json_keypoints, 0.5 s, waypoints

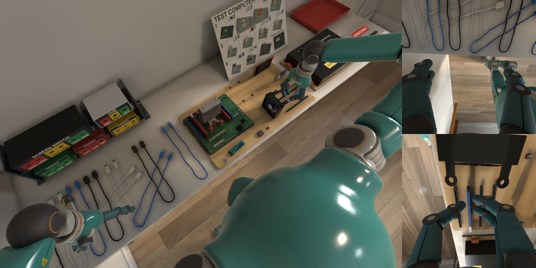R 351 -437 79, 0 0 -100, 100 1 0, 12, tips 0 -15 146, 12 14 147, -12 14 147. L 303 384 218, 0 0 -100, 0 -100 0, 126, tips 0 75 145, 12 -74 147, -12 -74 147. Base. Camera 133 149 795, 38 -21 -90, -58 -81 -5
{"right": {"points": [350.6, -437.2, 199.1, 334.9, -437.3, 79.1, 366.6, -437.1, 79.2], "thumb": [0.0, -14.9, 145.7], "index": [11.5, 14.0, 147.0], "middle": [-11.5, 14.1, 146.7]}, "left": {"points": [302.9, 384.4, 338.1, 302.9, 311.3, 218.1, 302.9, 457.4, 218.1], "thumb": [0.0, 75.1, 145.5], "index": [11.5, -74.1, 146.5], "middle": [-11.5, -74.1, 146.5]}, "base": [0.0, 0.0, 0.000]}

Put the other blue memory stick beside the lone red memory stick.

{"right": {"points": [351.4, -436.6, 163.8, 335.7, -436.9, 43.8, 367.4, -436.7, 43.8], "thumb": [0.0, -15.3, 145.6], "index": [11.5, 13.9, 147.1], "middle": [-11.5, 14.4, 146.8]}, "left": {"points": [303.1, 384.4, 337.8, 303.1, 311.3, 217.8, 303.1, 457.4, 217.7]}}
